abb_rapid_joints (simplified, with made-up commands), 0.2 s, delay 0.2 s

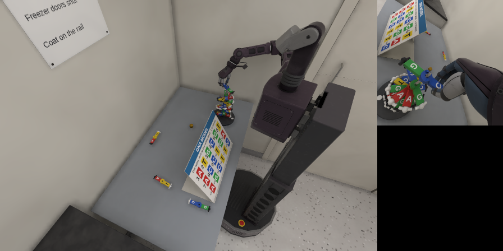R joints 100 75 -111 110 115 -51 -47, 426 -242 1048, 0 0 -100, 36 93 0, 14, tips 13 25 104, 19 51 105, 4 51 105, -9 36 47, -18 35 43. Torso joints 756. Base. Camera -4 630 1752, 43 -49 -76, -79 -62 -5
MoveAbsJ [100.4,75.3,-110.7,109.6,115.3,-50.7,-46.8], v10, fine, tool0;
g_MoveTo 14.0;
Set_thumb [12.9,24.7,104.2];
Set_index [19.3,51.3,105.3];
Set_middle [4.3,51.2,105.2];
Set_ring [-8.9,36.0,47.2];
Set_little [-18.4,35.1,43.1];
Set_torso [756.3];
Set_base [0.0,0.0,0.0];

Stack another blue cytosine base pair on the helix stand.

MoveAbsJ [94.9,73.7,-112.2,107.7,115.1,-45.4,-51.1], v150, fine, tool0;
g_MoveTo 0.3;
Set_thumb [13.5,41.8,97.8];
Set_index [18.4,41.9,101.9];
Set_middle [5.0,44.2,101.4];
Set_ring [-9.1,36.2,47.1];
Set_little [-18.1,35.1,43.1];
Set_torso [760.9];
